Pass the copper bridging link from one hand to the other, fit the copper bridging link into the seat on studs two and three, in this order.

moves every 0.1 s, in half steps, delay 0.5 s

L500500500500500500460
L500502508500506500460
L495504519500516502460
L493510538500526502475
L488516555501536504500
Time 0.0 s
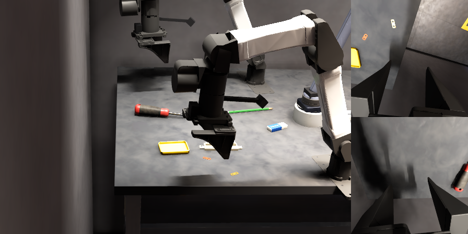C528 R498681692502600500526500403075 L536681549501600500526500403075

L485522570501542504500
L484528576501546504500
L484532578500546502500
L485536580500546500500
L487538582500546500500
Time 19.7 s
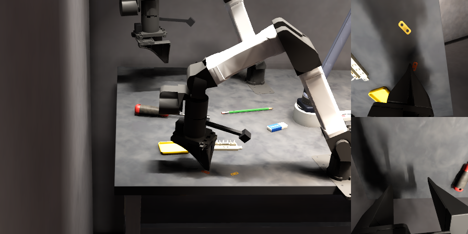C528 R498681692502600500526500403075 L531707567508599510461512409000

L479524441487502507500
L478526437
L479526435
L477526431483502507500
L479526445
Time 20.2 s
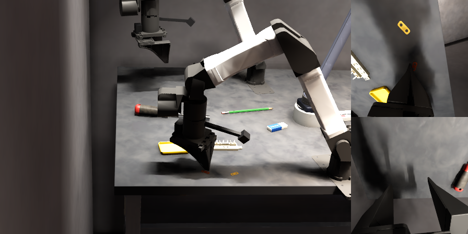C528 R498681692502600500526500403075 L531707567510598514461517409000

L480526457491508506500
L481526463493516505500
L481526463493528505500
L481526463493536505500
L479526463495542507500
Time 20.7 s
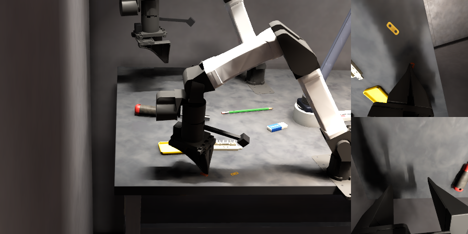C528 R498681692502600500526500403075 L529707560508599513462515409000

L479524463497544507500
L479524465497546507500
L480522469497544507500
L483522477497530507500
L486522482497516505500
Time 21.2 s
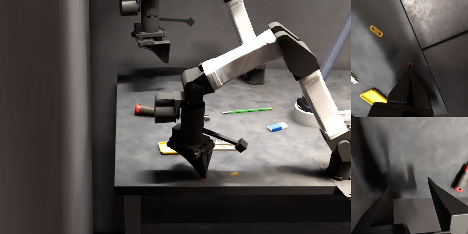C528 R498681692502600500526500403075 L528707557508599511447514416000

hold
L490520488
hold
L497520486498510500500
L507520482498520498500
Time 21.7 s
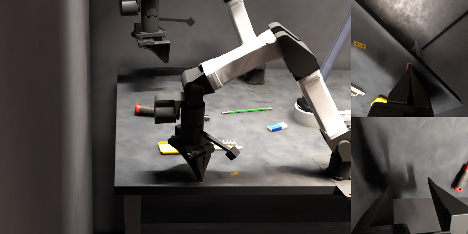C528 R498681692502600500526500403075 L526708553508599510426512434000

L510520480498532498500
L512520479498536498500
L510520480500540498500
L511520482500540500500
L511520482500540500500
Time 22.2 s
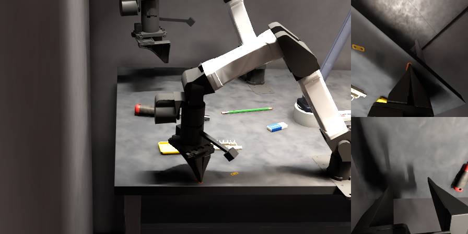C528 R498681692502600500526500403075 L526708552508599509422512439000

L511518482500538500500
L511518482500536498500
L511518484500532498500
L512518488500522498500
L512516490499512496500
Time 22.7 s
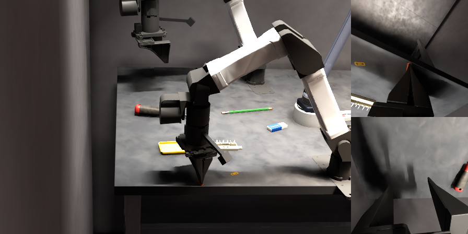C528 R498681692502600500526500403075 L527708550508599507407510464000

hold
hold
L513516491501504496500
L512516490501510496500
L514516487501514496500
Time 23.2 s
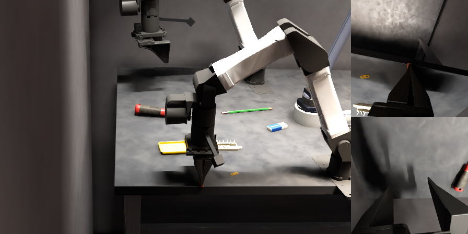C528 R498681692502600500526500403075 L527708549507600505402508484000

L514516487499516494500
hold
hold
L513514491
hold
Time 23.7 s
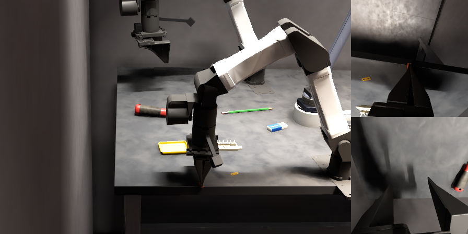C528 R498681692502600500526500403075 L527708548507600506401507490000

L513514495501500496500
L513518504503500495500
L510518512505500495500
L503502506502500498500
L497486494498498500520
L498480488498488502500
L496480489501480504500
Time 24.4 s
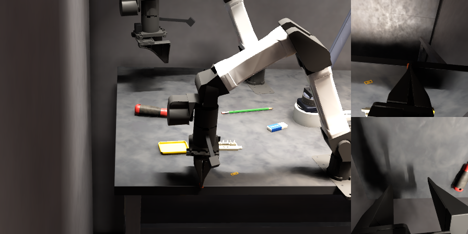C528 R498681692502600500526500403075 L527708548507600505400507495000

L495492485501478504500
L497502482501482504500
L498506488500488502500
hold
hold
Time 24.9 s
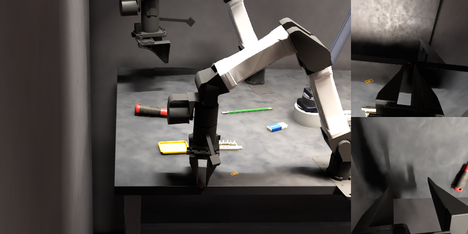C528 R498681692502600500526500403075 L527707547507600506401507490020

hold
L502510500502498498500
L507516503501498496496
L505518505
L505516505
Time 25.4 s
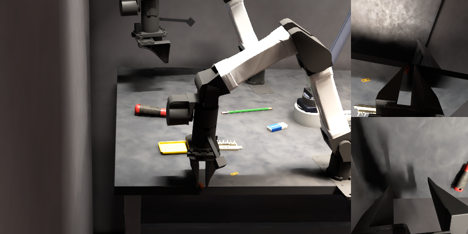C528 R498681692502600500526500403075 L527707545505600506402506482020

hold
hold
hold
L501506504500500498497
L501506504500500498496
hold
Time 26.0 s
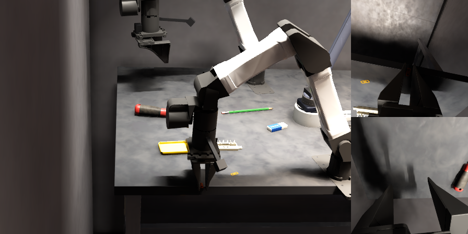C528 R498681692502600500526500403075 L528709546506600506402507482016

L500504502500500500497
hold
L500504502500500500497
hold
hold
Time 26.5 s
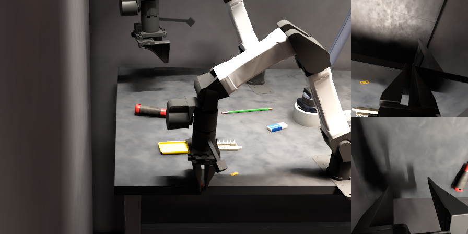C528 R498681692502600500526500403075 L528709546507600506402508481012

hold
hold
L498496502
L497486505
L495480507
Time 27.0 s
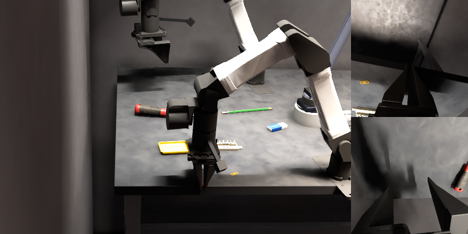C528 R498681692502600500526500403075 L528709546506600506402508481008

L492474514500498502500
L491472528500490502500
L490472543500478502500
L488474555500470500500
L490476555500468500500
L494486542500478500500
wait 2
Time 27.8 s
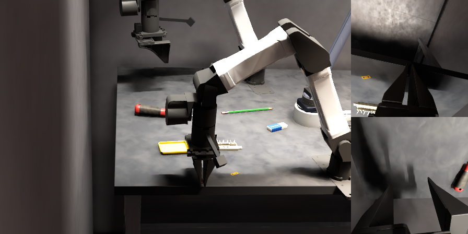C528 R498681692502600500526500403075 L527706549507600507403508478008

hold
R499498496495504505460 L500488508503492504500
R501498494489508508460 L500474512506484511500
R504496487482512514460 L498460523510476519500
R503492485479516516473 L500456531512472522500
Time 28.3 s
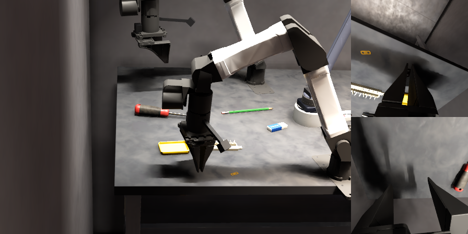C528 R498681692502600500526500403075 L526702557505600507408508463007

R503490483475518519500 L500460533517468523500
R503490481473516519500 L501466536518468521500
R503490481471516520500 L502470540520470521500
R502488479471516518500 L502472542522468520500
R502488477471514518500 L504472544524468520500
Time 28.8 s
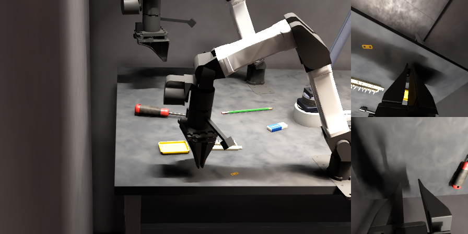C528 R499681691497600494522494403022 L526699559498599511411503454007

R503488475471514518500 L502472544526470519500
R503488475470512516500 L502474544528472519500
R504486477468512516500 L501476547530472519500
R504488477468510514500 L501478549532474516500
R508488476466508515500 L501478549533476514500
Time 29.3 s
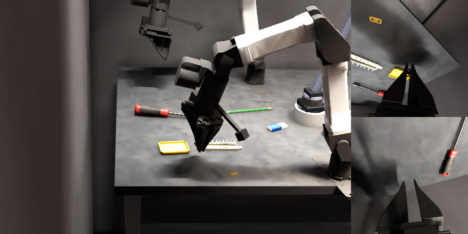C528 R499679687482595475512477403020 L526692567478595523424498435007

R507488474466508515500 L501478551535478514500
R507488474466506513500 L502480553537480511500
R507488472466504513500 L502480555539482511500
R507486470466502513500 L502480553541484511500
R507484470466502513500 L504482554540484509500
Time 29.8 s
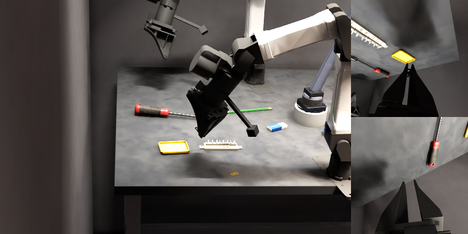C528 R500677681469585457508457410020 L526687577460585536440505420007

R507482470465500511500 L505482556542486508500
R509484470465498511500 L505482556542490506500
R509486470465496511500 L503482557542492504500
R510486470465494511500 L503482558543496502500
R512484467465492509500 L505484560545498502500
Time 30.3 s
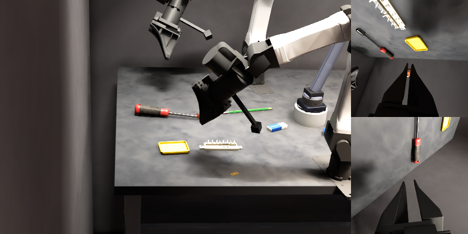C528 R501674675459568439510437423020 L526683587448569551451524416007

R514486465467490506500 L507488560545500500500
R514490467467488506500 L507490560544502498500
R514490467467486506500 L506488562544506496500
R518490464467484506500 L506488562544510494500
R519488462469482506500 L508488562541512492500
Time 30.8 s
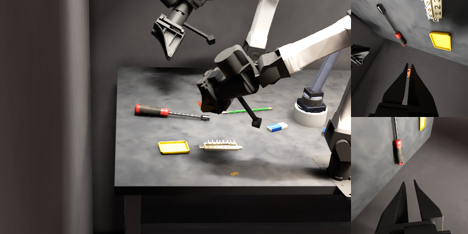C528 R502671669457548424517421441020 L526680599442549565455548424007

R521488459471480506500 L510486561541514490500
R520490457473478507500 L506482564539518493500
R522492457475476507500 L502480567537522493500
R526492456477474506500 L502484567535524491500
R528492456477472508500 L502486567532526488500
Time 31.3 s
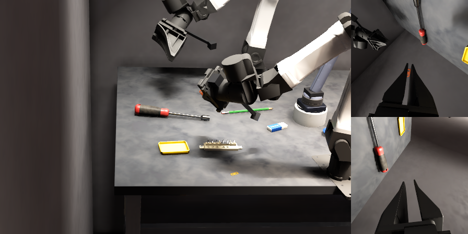C528 R505668662462525411526410464020 L527676612445526579455570445007

R531492451480472510500 L500488563530528488500
R531494451483472509500 L499488559526528489500
R530496456487476509500 L497492549520526490500
R524500463491482506500 L499494537513520491500
R516500477495488505500 L498496523
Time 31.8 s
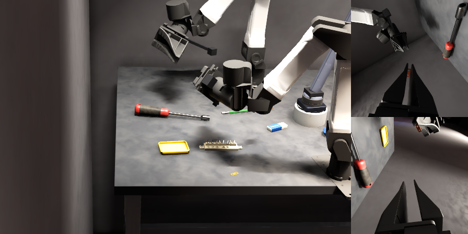C528 R509666653477505403535407487020 L528672625457505590455585474007

hold
hold
hold
R506492491501498504500
R511486484499496506500
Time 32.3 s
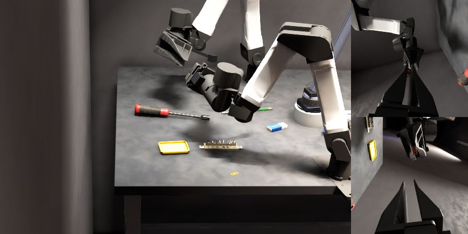C528 R515665644493493400541409503020 L528670636473493596460591495007

R522480477500494510500
R527482472500492510500
R535486471500492508500
R538494473499492506500
R532498478
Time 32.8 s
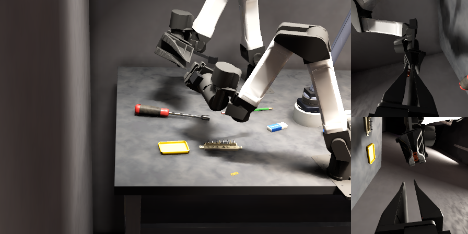C528 R516664642496493400543410504020 L527670636474493596460591496007

R524502485500496502500
R515502491
hold
hold
hold
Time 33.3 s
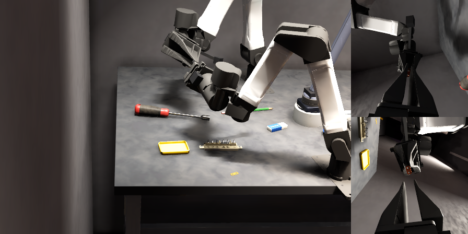C528 R523662636501493400548413507020 L527670636474493596460591496007

R506502499500500502500
R512502500500500502496
R512504500
R510504500
hold
R504500499
hold
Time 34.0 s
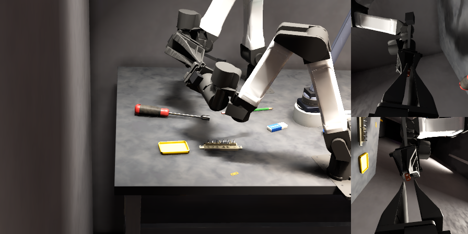C528 R525662635503493400549413508020 L527670636474493596460591496007

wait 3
R504498499498502502494
hold
R502498500498500502497
hold
hold
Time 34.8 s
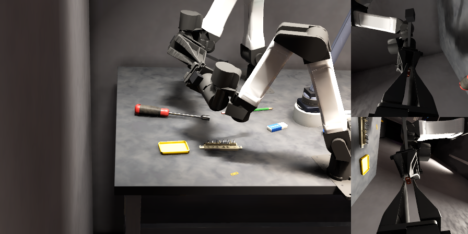C528 R526663635503493400549413507016 L527670636474493596460591496007

hold
hold
hold
L501502504500504500522
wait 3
R502498498502502498500 L506504491500494498500
R499502496506506489500 L514506467495484497500
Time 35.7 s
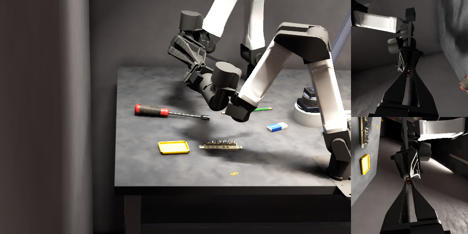C528 R526663635502493400549413507009 L527670636474493596460591496010

R496502491510510480500 L524510443491474494500
R495502483514514475500 L524510420487466494500
R497504474519516472500 L520510411482462493500
R500508467523518471500 L517514409480462490500
R502512465527520472500 L515514410477462488500
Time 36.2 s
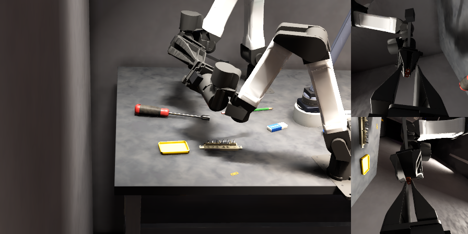C528 R526663635501494400547412506009 L528671635472494596461592494029

R503514465530518474500 L513516410475464486500
R505516464532518476500 L512514412473466487500
R509516462535516479500 L506508413471466485500
R511522461539516480500 L504506414471468485500
R511526463541514482500 L504506414468470484500
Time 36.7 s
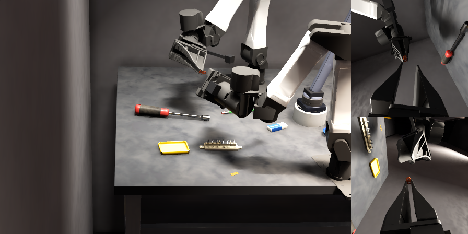C528 R526665630489510401527404488009 L532673617448508585469591473029

R512528465542512486500 L504506414468474482500
R509528464542512488500 L504506414466476480500
R509528464543510492500 L502506416465478478500
R510528466546508493500 L503512418467480476500
R512526467546508495500 L503512420467484474500
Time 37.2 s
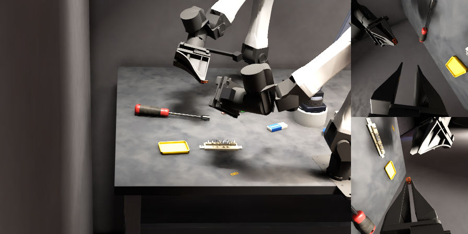C528 R527670622481538409507408460009 L533675598431530566488585448029

R512524467546506497500 L501512420466486472500
R512524467545504500500 L501508420466488470500
R512526469545504502500 L501508420466490470500
R514528469545502504500 L501506420467494468500
R515528471546500506500 L502506422469496467500
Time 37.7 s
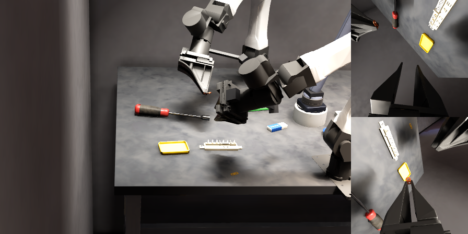C528 R529676615479566428498426433009 L533678581429556544510569429029

R511528471546498508500 L502506424471500465500
R509528472545496510500 L503506428471502463500
R509530474545496512500 L501506433473504462500
R510534476545494512500 L503506438477504464500
R510536480543492514500 L502504449481504467500
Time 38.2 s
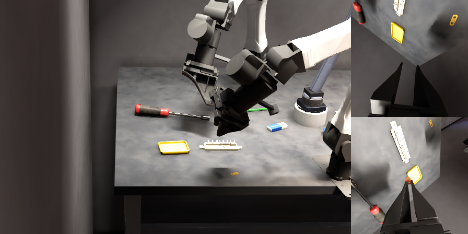C528 R532681608476585453497451413009 L533679564442579523529545416029

R508538480541490515500 L502504465485506474500
R508538486537492513500 L500502480491504483500
R506534491529492511500 L500502488494502491500
R504526497520494506500 L499500494
hold
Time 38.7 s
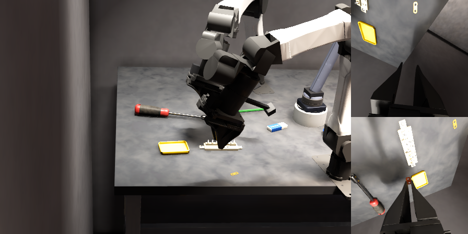C528 R533687602470593481503481402009 L534680551466594507535520409029

hold
hold
R506518489500502500500
R508532478496504499500
R508542476
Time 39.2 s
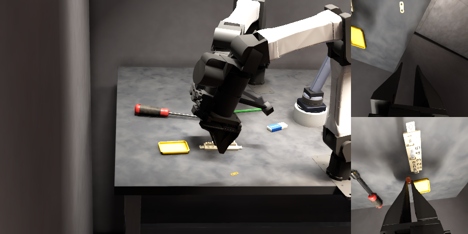C528 R534693600464593497508501400009 L534681548473596504535513407029

R505540481
R504530489
R503520495500500500500
R502514498
R502514500500500500500
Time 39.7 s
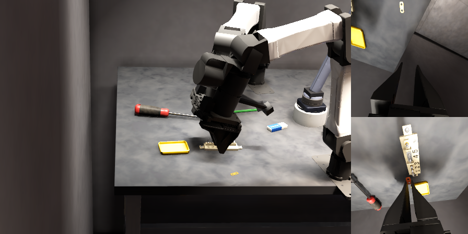C528 R535696598464593496507499400009 L534681549473596504535513407029

R504512499
R502512500
R502512500500500500500
hold
hold
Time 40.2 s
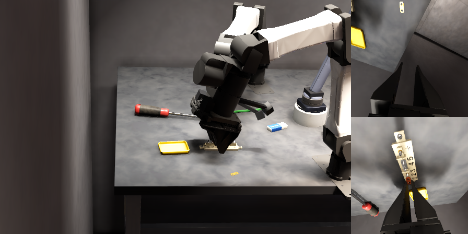C528 R535700596464593496507498400009 L534681549473596504535513407029

R509520506506500497500
R514528512511500494500
R517528515513500493500
R520530519513498493500
R522530520513498491500
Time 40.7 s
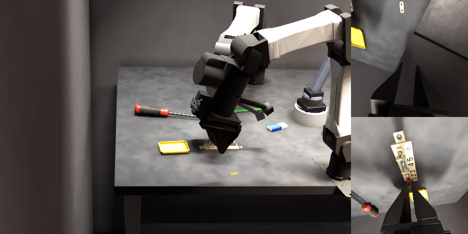C528 R535700596464593495507497400009 L534681549473596504535513407029

R525532522515496491500
R527532523
R527534525517496491500
R522538520515498491500
R517542515511498494500
R514542512509498496500
R512542510507498497500
R512542508
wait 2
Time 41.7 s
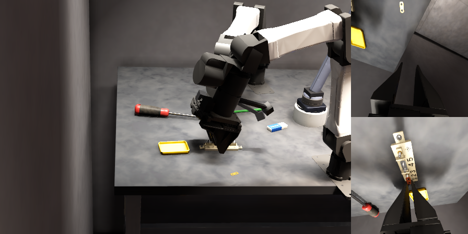C528 R535701596464593496506498400009 L534681549473596504535513407029

R517532513511498494500
R519526517513496493500
R522526520515496491500
R520528519
R523526522515496491500
R523526524517496491500
R526528528
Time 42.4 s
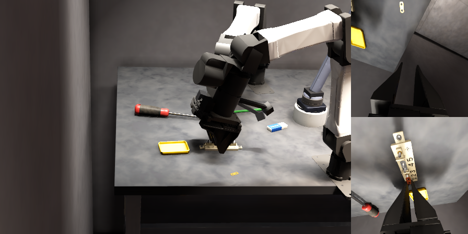C528 R535700596463593495506497400009 L534681549473596504535513407029

R528528529516496489500
R531530533518496488500
hold
R523528522513496491500
R512530512507498495500
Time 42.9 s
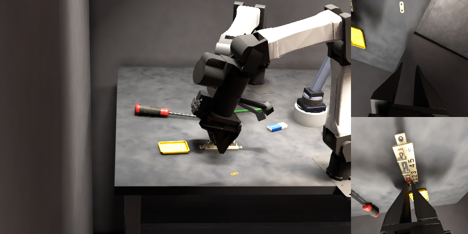C528 R536701597464593496507499400009 L534681549473596504535513407029

R510532508505498495500
R510530508
R512532508507498495500
R511530506
hold
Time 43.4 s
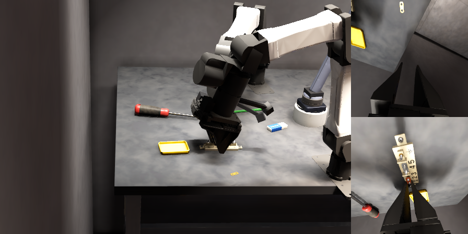C528 R536702597464593497507499400009 L534681549473596504535513407029

hold
R507520505506500497500
R507512503504498497511
hold
R505508503
R504490501500500500500
R507462497494500501500
R505438503490500502500
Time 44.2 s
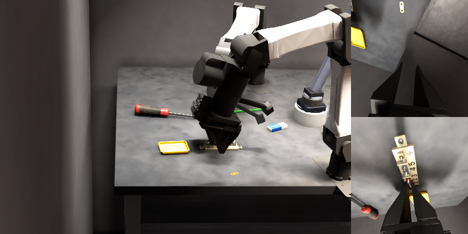C528 R536703596464593496507498400020 L534681549473596504535513407029

R507418513487500505500
R512410522483500505500
R510416529483500505500
R508444523
hold
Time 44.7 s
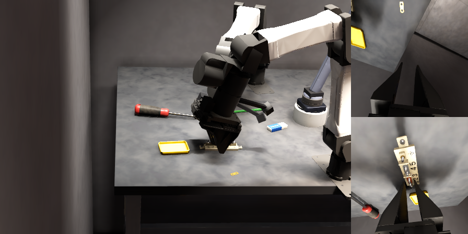C528 R536700597464593496507498400020 L534681549473596504535513407029

R505494503
hold
hold
hold
hold
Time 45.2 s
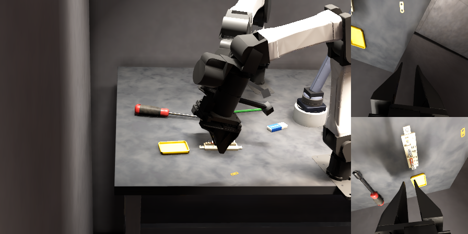C528 R537685601461591487507488401020 L534681549473596504535513407029

hold
hold
hold
hold
hold
